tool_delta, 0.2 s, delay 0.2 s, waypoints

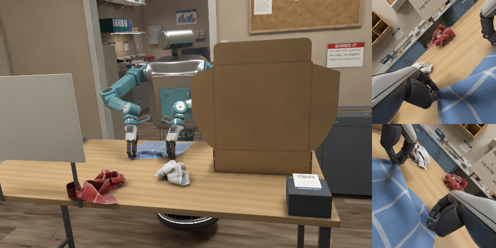R -282 523 1401, 0 100 -1, -6 -1 -100, 7, tips 16 40 120, 20 59 123, 4 65 124. L -95 517 1332, -2 100 -6, 23 6 97, 0, tips 14 -49 120, 21 -56 125, 3 -54 123. Base. Camera 536, -2 27 96, 100 7 0

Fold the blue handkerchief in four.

R500495501500500500493t503524489i500483493m500489497 L500500500t505477487i498523488m502509495 B500500500
